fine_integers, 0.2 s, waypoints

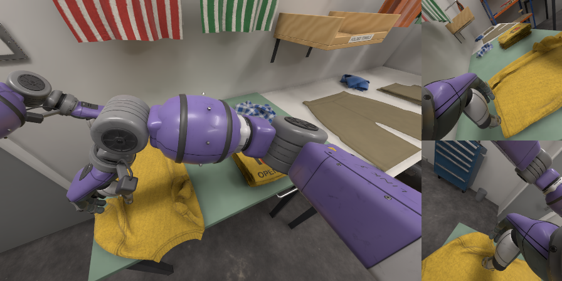R 316 220 903, 1 -1 -100, -25 97 -1, 44, tips 15 17 124, 21 76 125, 4 76 125, -12 77 121. L 569 350 881, 1 -3 -100, -49 87 -3, 38, tips 15 -21 125, 21 -73 125, 4 -74 126, -12 -74 122. Base. Head 0 45. Camera 190 0 1230, 71 0 -71, 0 -100 0
31606,22015,90326,-3971,31078,-217,4411,1474,1729,12433,2065,7633,12522,428,7647,12515,-1215,7708,12146,56886,35021,88146,-7923,30354,-488,3773,1483,-2061,12462,2106,-7304,12517,386,-7365,12563,-1236,-7399,12183,0,0,0,-15,7837

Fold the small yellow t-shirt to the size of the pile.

30795,23732,90326,-4930,31013,-60,4438,1465,1675,12399,2061,7635,12520,454,7699,12517,-1216,7638,12227,55973,36765,88145,-7796,30411,-56,3809,1466,-2067,12464,2078,-7386,12533,414,-7427,12488,-1233,-7404,12179,1,-8,-1,-16,7834
